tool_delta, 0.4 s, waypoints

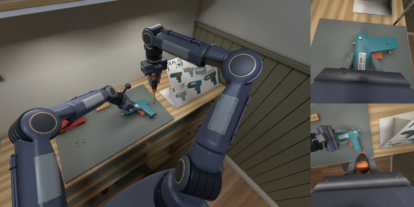R -5 437 515, 0 100 0, 88 0 47, 33. L -123 639 529, 50 80 33, 55 0 -83, 49. Base. Camera 1488, 0 76 65, 100 0 0

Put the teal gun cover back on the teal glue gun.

R500500500500500500468 L498500504500500500513 B500500500
